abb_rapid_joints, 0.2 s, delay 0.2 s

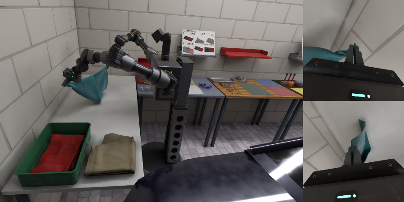R joints 136 49 -122 121 -69 2 81, 532 -341 1091, 44 0 -90, -88 21 -43, 3. L joints 119 12 -123 72 -47 -1 82, 775 137 1109, 68 -8 -73, 71 33 62, 4. Torso joints 707. Base. Camera 346 1347 1626, -14 -87 -46, -99 12 7
T_ROB_R: MoveAbsJ [135.7,49.3,-122.2,121.5,-68.8,1.9,81.1], vmax, fine, tool0;
T_ROB_R: g_MoveTo 3.0;
T_ROB_L: MoveAbsJ [118.5,11.9,-123.2,71.9,-47.4,-0.6,82.4], vmax, fine, tool0;
T_ROB_L: g_MoveTo 4.2;
Set_torso [706.6];
Set_base [0.0,0.0,0.0];

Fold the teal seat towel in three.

T_ROB_R: MoveAbsJ [131.8,44.6,-122.1,130.8,-67.6,-3.7,96.6], vmax, fine, tool0;
T_ROB_R: g_MoveTo 0.3;
T_ROB_L: MoveAbsJ [116.3,13.7,-124.1,71.7,-46.3,-0.2,80.2], vmax, fine, tool0;
T_ROB_L: g_MoveTo 3.1;
Set_base [0.1,0.0,0.0];
